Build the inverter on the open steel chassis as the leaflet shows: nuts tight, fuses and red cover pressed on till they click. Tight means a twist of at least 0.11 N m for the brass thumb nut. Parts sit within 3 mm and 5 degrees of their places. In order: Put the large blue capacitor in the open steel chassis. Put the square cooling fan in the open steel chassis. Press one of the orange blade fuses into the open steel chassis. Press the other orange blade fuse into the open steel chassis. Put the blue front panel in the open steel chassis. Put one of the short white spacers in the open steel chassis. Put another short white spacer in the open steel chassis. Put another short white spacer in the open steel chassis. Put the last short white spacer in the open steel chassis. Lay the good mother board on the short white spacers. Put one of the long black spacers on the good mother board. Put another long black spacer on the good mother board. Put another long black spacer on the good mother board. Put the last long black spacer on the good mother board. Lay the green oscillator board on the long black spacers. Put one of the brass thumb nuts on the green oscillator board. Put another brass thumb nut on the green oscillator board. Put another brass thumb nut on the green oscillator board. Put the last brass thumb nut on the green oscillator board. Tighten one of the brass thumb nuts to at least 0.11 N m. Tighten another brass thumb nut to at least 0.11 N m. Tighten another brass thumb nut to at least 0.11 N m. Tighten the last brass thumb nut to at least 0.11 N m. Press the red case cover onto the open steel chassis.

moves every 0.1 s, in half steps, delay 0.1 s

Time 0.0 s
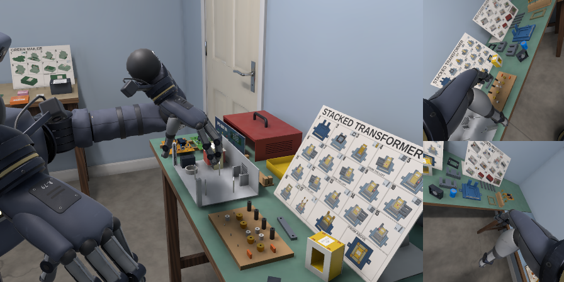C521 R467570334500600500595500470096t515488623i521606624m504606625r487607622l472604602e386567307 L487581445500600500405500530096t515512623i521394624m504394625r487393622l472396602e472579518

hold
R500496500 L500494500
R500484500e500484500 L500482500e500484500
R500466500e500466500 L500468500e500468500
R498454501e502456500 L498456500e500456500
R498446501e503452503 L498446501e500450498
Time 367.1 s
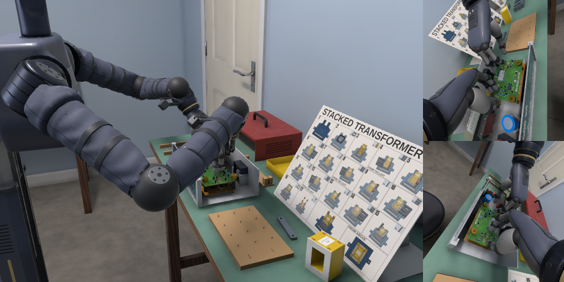C521 R505614502500600500471500596020t515529624i524564625m506565625r490540566l479539559e472584415 L491615529500600501412500547021t515471624i523435625m506435625r490460566l479461560e430581609

R537506507500442500500 L466506486500460502500
R534506506500448498500 L478516491500474502500
R529508507500456498500 L489524495500488500500
R519518505500470500500 L494516499500496500500
R510528502500484500500
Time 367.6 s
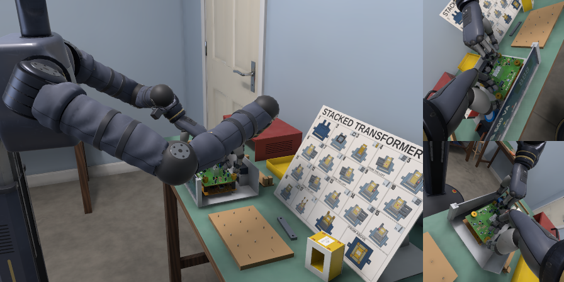C521 R514616504500600500430500571020t515529624i524564625m506565625r490540566l479539559e480579432 L485619526500600500402500522021t515471624i523435625m506435625r490460566l479461560e429588605

R502520499
hold
R500500500
hold
L500500500
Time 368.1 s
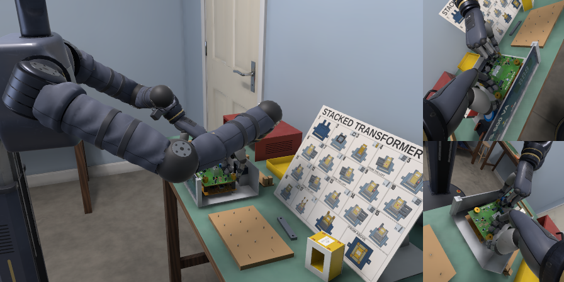C521 R514619504500600500427500568020t515529624i524564625m506565625r490540566l479539559e481579435 L485619527500600500402500522021t515471624i523435625m506435625r490460566l479461560e428588605

hold
hold
R500506500500496500500t500505500i500496500m500496500 L499506498500496500500t500496500i500505500m500504500
R500512500500492500500 L500512498500492500500
Rt500505500i500495500m500495500 L500510500500496500500t500496500i500505500m500505500
R500504502500510500500t501503499i499500500m500500499 L500504500500510500500t501500500i500501500m500499500
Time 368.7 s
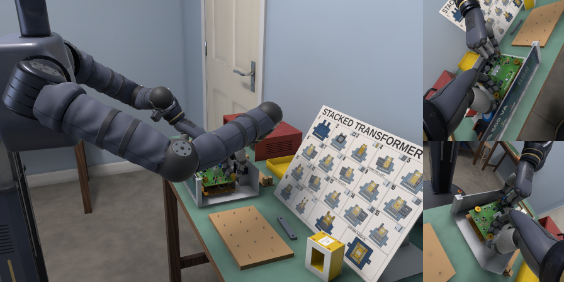C521 R514621504500600500425500566016t515531625i524561625m506562625r490540566l479539559e481579436 L485620526500600500402500519016t515469624i523439626m506438625r490460566l479461560e428589604

R500502502498550500500t501509497i499498499m500498499r500501499l500501499 L500502500502550500500t501494498i500502499m500501499r500500499l500500499
R498502500498588500500t502517494i499494497m500495497r500500497l500500498 L498502500502590500500t501489497i499505498m500504498r500500497l501500497e492446551
R498500500502600500500t503521492i499492497m500492497l501500497 L500500502498600500500t501487496i499506498m500505498e500430549
R496498501502596500500i499492497r500500497l501500497 L501498502498594500500t501487496i499506498m500505498r500500497l501499497
R495498503502590500500t506519493r500500497e455538454 L501496502498590500500t501484494i499507497m499506497r500500497l501500497
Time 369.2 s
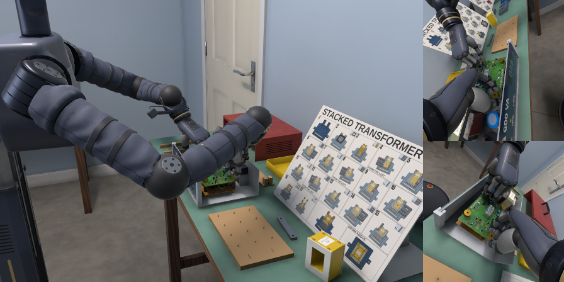C521 R515621504500600499469501595009t512534623i524559624m506558623r490540564l479539557e475584424 L484622526499600501426499567010t516466624i523442625m506441624r490460563l479461557e428579612

R495498505502590499500r500500497l500500498e449558482 L502496500498590500500t500483494i499508497m499507497l500500498
R495498503500590498500r500500497l500500498 L502498500498590500500r500500497l500500498
R495498505500596500500t507519494r500500497l500500498e466542504 L502496500498598501500t500483494i498509497l500500498
R497500505500606500500 L500496500498606501500m500507498r500499497l500499498
R497498505502582499500t508519493i498492497m499494497r499501498l500501498 L500496498498582500500
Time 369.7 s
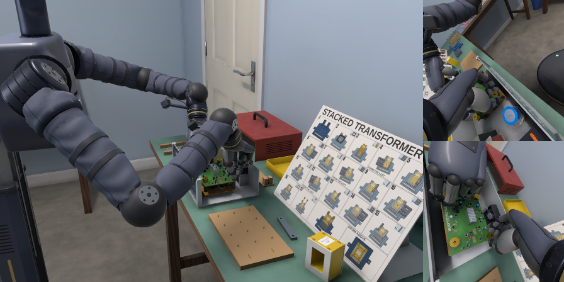C521 R515621504500600499553501585008t511535623i524558624m507558624r491540559l479539554e464596418 L485621527500600501504499600008t517465623i524441625m505442624r490460559l479461554e436573608

R497498505502538499500 L500496498498538500500
Lt499483494i499510497m500507497r500499499l500499499
Rt509519493r500501499l500501499
Rt509518494 Lt498483494
R499498506500502500500t504509498i499496499m500497499 L498498500500502500500t499492497i499504498m500503498
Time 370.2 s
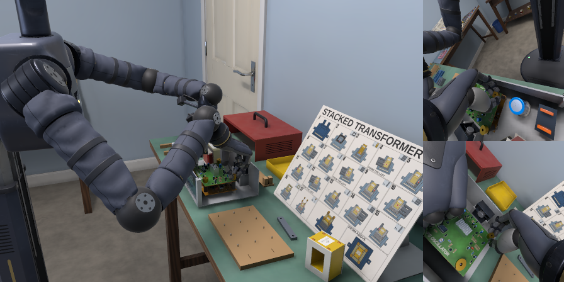C521 R515621504500600500581500559008t512535623i524559624m506558623r490541557l479540552e461600421 L485621526500600500540500592008t517465624i524442625m505442624r490459557l478459552e441572602

R499498506500506500500t499500500i500500499m500501500r500499501l500499501 L498498500500506500500t501500500i499499500m500499500l500501501
Rt499499500i500502500m500502500 L500496500t501501500i499497500m500498500r500501500
R497496505500498500500t500498499i500503500m500503500 Lt501502500i500497500m500497500
R497494503500468500500 L500496500500470500500t500502500i500497500m500497500
R500494502500424500500i500501500 L500496500502424500500m500498500
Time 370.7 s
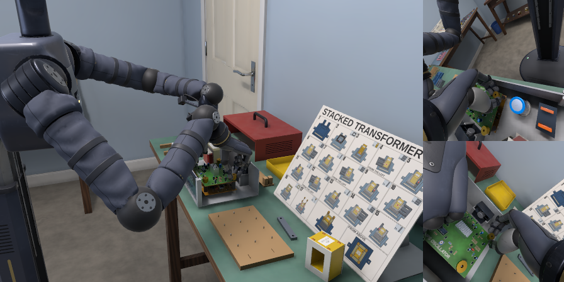C521 R514621504500600500582500557014t510532624i523561624m506560624r490540558l478540552e461600422 L485621526500600500542500591013t517467624i523439625m505440624r491459557l478460552e442572601

R500494498500400500500t501501500i500499500 L498496501500400500500
R500494498500400500500 L498496501498400500500t499501500i500499500m500499500r500500503l501500502
R502496499502404500500 L498500500498404500500m501498500r500501504l501501504e451538523
R502500499502402500500e534476537 L499500498500404500500t498502500i500499500m501498501r499499505l500501503e447590489
R502500500502400500500t500502500 L500502500500400500500r500500505e453604464
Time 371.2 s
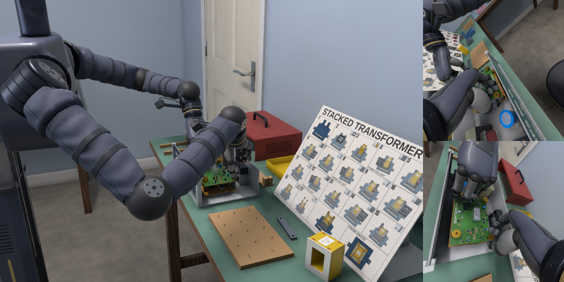C521 R514620504500600499512501599015t512531624i523561624m506561624r490540558l478540552e469590419 L484620526500600500461500592017t516469624i523437625m506437625r491460560l479460554e430576612

R501502502500394500500t500501500 L501504502500392500500r500499503l500500502
R500506500500390500500 L501506502502388499500r500500502
R500506500500420502500 L502504500500418498500r500500502
R500502500500466502500t500502499 L500502498500464498500l501500502
R498500500500492500500
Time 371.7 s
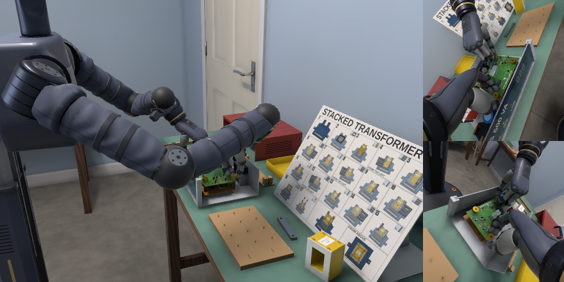C521 R515621504500600500429500570015t512531624i523561624m506561624r490540558l478540552e479582436 L485621526500600499403500525020t515471624i523436625m506436625r490460565l478461558e424596601

Rt500502499
Ll500500501
L500500502
hold
Rt500503500 L500502502
hold
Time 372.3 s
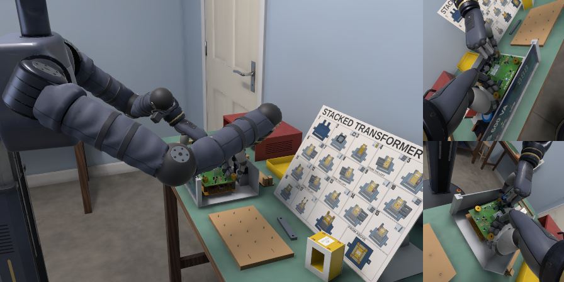C521 R514621504500600500426500568015t511531623i523561624m506561624r490540558l478540552e479582437 L485621526500600500402500522020t515471624i523436625m506436625r490460566l479461560e424596600

hold
Rt501503499
hold
R500500500500498500500t504500500i500499501m501498501r500500508l501499507 Lt500496500i500505500m500505500
R500500500500496500500t504499501m501498502 L498498501500496500500
R500500502500494500500i500498501m500498501 L498498501500494500500i500505500m500505500
R500500500500498500500t502504500i500500499m500501500 L500500500t500499500i500501500m500501500
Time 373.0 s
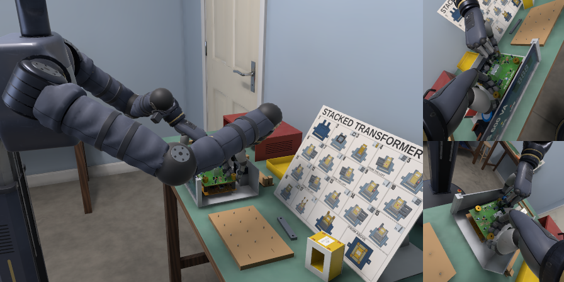C521 R515621504500600500425500567014t514530624i523560625m507560625r490540564l479539558e479582437 L485621527500600500402500521014t515468624i524439626m506440626r490460566l479461560e424596600

R500500500500516500500t501511497i499497498m499498498r500500498l500501499 L500500498500516500500t501493498i499505498m500503498r500500499l500500499
R500500500498562500500t502518494i499494497m499495497r500500497l501500497 L500500498500562502500t501490497i499506498m500504498r500500497l501500497
R498500500500598500500t502520493i499493498m500493497r500500497l501500497 L500500500500598502500t501492497i499504498m500503498
R496498501502604500500i499491498r500500497l501500498 L500498502500604500500t500490498i499505499m500503499r500500497l501500497
R496498501502600500500t505519493r500500497l500500498 L500498500498600500500t500488496i499507498m500504498r500500497l500500497
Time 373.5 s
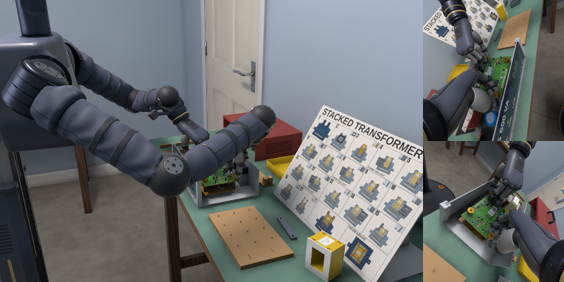C521 R515621504500600499457501590009t513534623i523559624m506556623r490540563l479539557e475586429 L485622526499600501418499557010t516467624i523441625m506443624r490460563l479461557e423591606

R495498503500598500500t507518494i498491497m499495498l500500498e455540458 L500498502498598500500t500486496i499509498m499506498
R495498503500598500500r500500497l500500498e453546481 L500498502498598500500t500484495i499509497r500500497l500500498
R495500503502600500500l500501498 L498498500498600500500t500483494i498511496m499508497l500499498
R495500503500606498500 L498498500498606501500t500484494r500499497l500499498
R497498505500594498500t508518494r500501498l500501498 L500498500498594501500t500488496i498508497m500506497l500499498
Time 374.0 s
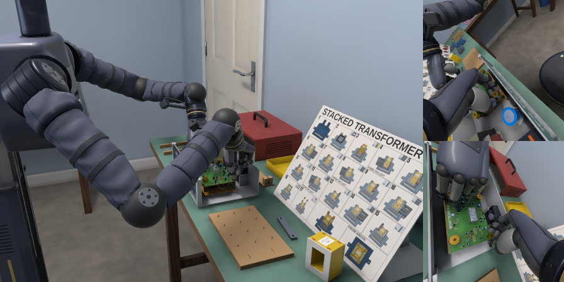C521 R515621504499600500548501588008t512534623i523558625m505556623r490540559l479540553e463597419 L485621527500600501497499600008t516465624i524441625m505443625r491460559l479461554e432581606

R497498505502552499500 L500498500498552500500r499499498
Lt500489496i499507497m501505498r499499499l500499499
Rt508518494r499501499l500501499 L498498501t500491497i499506498m501503499
Lt500493498i499505499m500502499r500499499l500499499
R497498505500502500500t505511497i499494498m500498499r500501500 L498498501502502500500t500496499i499503499m500502499
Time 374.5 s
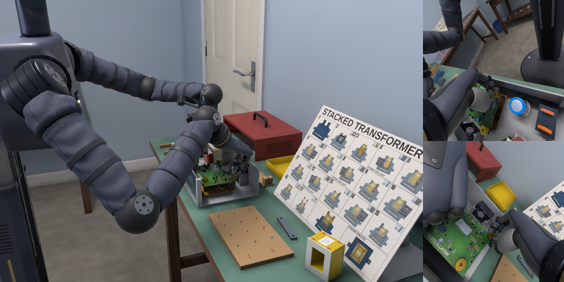C521 R515621504500600500581500559008t512534623i523558625m505556623r490541557l478541551e460601422 L485621526500600500540500592009t515466624i524441625m506443625r490459557l478459551e439579599

R497498505500504500500t500502500i500499500m500499500r501500500l500499500 L498498501500506500500t500499500i500501500m500501500r500501500l500501500
R497498505500504500500t500499500i500501500m500501500r501499501 L500498502500506500500t500501500i500499500m500499500r500501501l500501501
R497496505t500498500i500503500m500503500 L500496502500500500500t500502500i500497500m500498500
R497496505498480501500t501498500i500503500m500503500 L498496501500478500500t500503499i500497499m500497499
R497494503498434501500 L498496501500434500500t500503500
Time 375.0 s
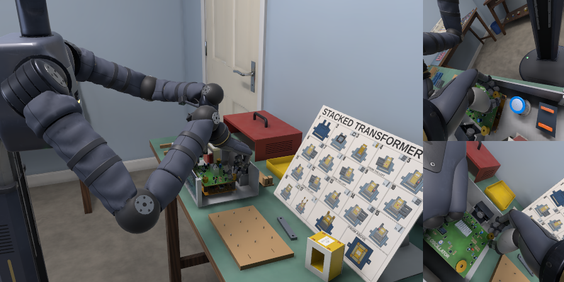C521 R515621504500600500582500557012t512532624i523560625m505558624r491541557l478540551e460602423 L485621526500600500542500591013t515468624i524439626m506441625r490459557l478459552e440579598

R500492500500400500500t501500499e527462474 L500496502500400500500t500501500m500498500
R500494498502390500500e531464491 L498498500500392500500i500499500e440524545
R500498498502392500500 L499498498500394500500e436564509
R502498499502394500500 L500500500500392498500e439584479
R502498500502392500500 L501502502500390498500m500499500r500500501
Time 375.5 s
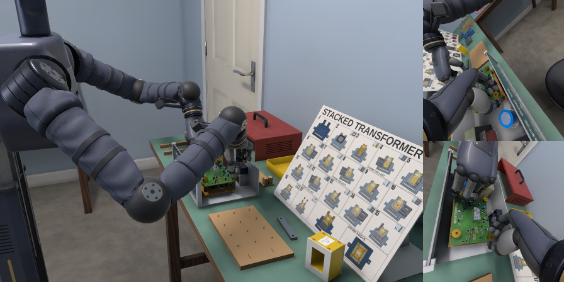C521 R514620504500600499512501599015t513530623i523562625m505560624r491541557l478540551e468593420 L484620526499600501461499592017t515470624i524437625m506438625r490459557l478459552e426587607

R500504502500388500500t500500501i500501500m500502500r500500502l501500501 L502504500500388498500t500501500m500498500r500501503l501501504e477558458
R500508502500392500500t501499501m501503501r499500504l501499505 L502506500500390498500i500499500r500501506l501501503
R500506500501428502500i500501500 L500502500500426498500r500500504
L500500498500472498500r500501503l501501503
R500500500498496500500r500500502 Lr500500502
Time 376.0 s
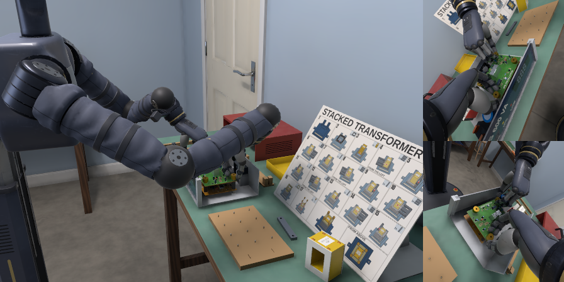C521 R514621504500600501428500569018t513529624i523563625m506562625r490540561l479539555e479583437 L485621527500600500403500524019t515470624i524436625m506436625r490460562l479460555e420602596

Rt501500500m500501500r500500502l500500502 Lr500500502
Ri500501500r500500502 Lr500500502l500500502
Rr500500502l500500502 Lr500500502
hold
L500500498r500499501l500500501
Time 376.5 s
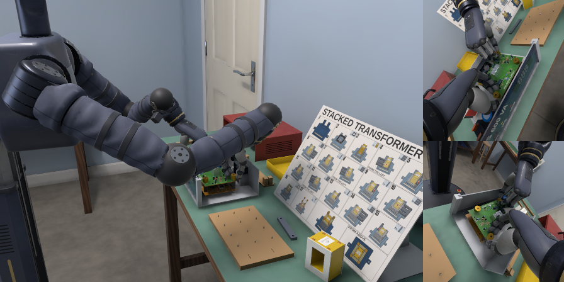C521 R515621504500600500426500568019t514529624i523564625m506563625r490540564l478539558e479582438 L485621527500600500402500522020t515470624i524436625m506436625r490460566l479461559e420603595

hold
hold
hold
R498500500500496500500t501505500i500496500m500496500r500500502l501500501 L498500500500496500500t500496500i500503500m500504500
R498500500500494500500 L498500500500494500500
R500500500t501500500i500496500l500500501 Li500499500m500504500
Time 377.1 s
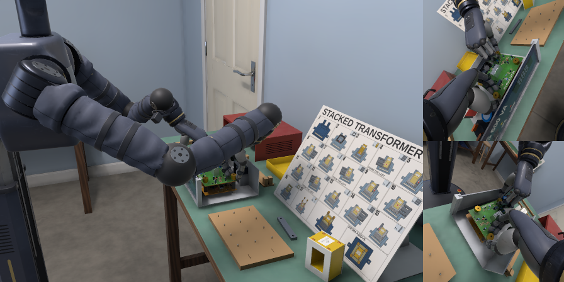C521 R514621504500600500426500567018t514530624i523563625m506562625r490540565l479539559e479582438 L485621526500600500402500520018t515470624i524436625m506437625r490460566l479461559e420603595

R500500500500508500500t501503499i500500499m500501500 L500500500500510500500i499501500m500500499r500500499
R500500500500552500500t501510497i500498499m500498499r500500498l500500499 L500500500500552502500t501492498i499504499m500502499r500500498l500499498
R500500500500594500500t502518494i499495498m500495497r500500497l501500497 L500500500500594502500t502484495i499509498m500505498r500500497l501500497
R498500500500608500500t503521493i499492498m500492497r500500497 L498500500500608500500t502480493i499512496m500507497r500500497l501499497
R496498501502608500500m500495498r500500497l501500497 L496502499500608500500r500500497l501499497
